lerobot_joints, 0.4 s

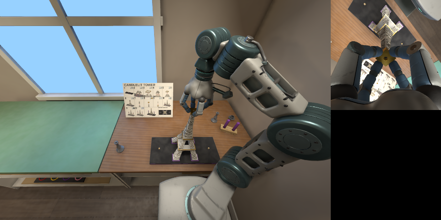R joints 47 -86 -11 85 1 105 -53, 369 35 407, 1 1 -100, -1 100 1, 26, tips 0 -23 157, 22 0 157, 0 23 157, -23 0 157. Torso joints 580. Base. Head 0 45. Camera 21 163 754, 71 0 -71, 0 -100 0
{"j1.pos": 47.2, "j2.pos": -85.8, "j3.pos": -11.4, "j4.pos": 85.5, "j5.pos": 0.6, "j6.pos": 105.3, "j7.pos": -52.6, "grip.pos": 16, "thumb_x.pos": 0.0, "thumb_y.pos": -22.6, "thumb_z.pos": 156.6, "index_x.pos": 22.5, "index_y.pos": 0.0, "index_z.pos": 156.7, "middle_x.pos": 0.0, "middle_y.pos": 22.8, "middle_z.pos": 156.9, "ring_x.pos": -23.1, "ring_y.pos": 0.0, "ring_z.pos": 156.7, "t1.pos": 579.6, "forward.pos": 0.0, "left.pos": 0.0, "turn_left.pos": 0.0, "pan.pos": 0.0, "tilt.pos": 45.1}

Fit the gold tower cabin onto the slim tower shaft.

{"j1.pos": 47.9, "j2.pos": -86.6, "j3.pos": -11.9, "j4.pos": 88.4, "j5.pos": 0.8, "j6.pos": 102.9, "j7.pos": -52.7, "grip.pos": 7, "thumb_x.pos": 0.0, "thumb_y.pos": -11.6, "thumb_z.pos": 152.3, "index_x.pos": 7.5, "index_y.pos": 0.0, "index_z.pos": 149.4, "middle_x.pos": -2.0, "middle_y.pos": 4.8, "middle_z.pos": 147.9, "ring_x.pos": -6.3, "ring_y.pos": 0.0, "ring_z.pos": 148.6, "t1.pos": 579.6, "forward.pos": 0.1, "left.pos": 0.0, "turn_left.pos": 0.0, "pan.pos": 0.1, "tilt.pos": 45.2}
